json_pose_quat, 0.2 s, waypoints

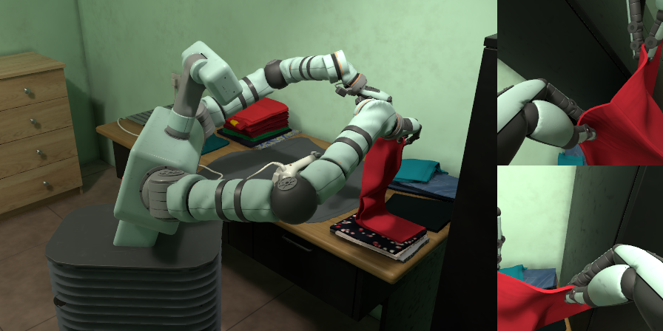R 694 -44 313, 10 63 -77, 97 12 22, 0, tips 13 35 105, 18 44 106, 3 42 105. L 672 74 311, 22 -11 -97, -97 8 -23, 0, tips 13 -32 105, 18 -41 105, 3 -41 107. Camera 331 -1213 788, -2 91 -42, 100 2 -1
{"right": {"position": [0.694, -0.044, 0.313], "rotation": [0.171, -0.596, -0.729, -0.291], "gripper": 0.000, "thumb": [0.013, 0.035, 0.105], "index": [0.018, 0.044, 0.106], "middle": [0.003, 0.042, 0.105]}, "left": {"position": [0.672, 0.074, 0.311], "rotation": [0.045, -0.668, 0.734, -0.113], "gripper": 0.000, "thumb": [0.013, -0.032, 0.105], "index": [0.018, -0.041, 0.105], "middle": [0.003, -0.041, 0.107]}}

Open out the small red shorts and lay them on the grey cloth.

{"right": {"position": [0.694, -0.044, 0.347], "rotation": [0.180, -0.594, -0.727, -0.294], "thumb": [0.020, 0.080, 0.074], "index": [0.014, 0.012, 0.085], "middle": [0.004, 0.028, 0.096]}, "left": {"position": [0.672, 0.075, 0.346], "rotation": [0.038, -0.667, 0.736, -0.107], "thumb": [0.020, -0.074, 0.075], "index": [0.014, -0.013, 0.087], "middle": [0.006, -0.023, 0.095]}}
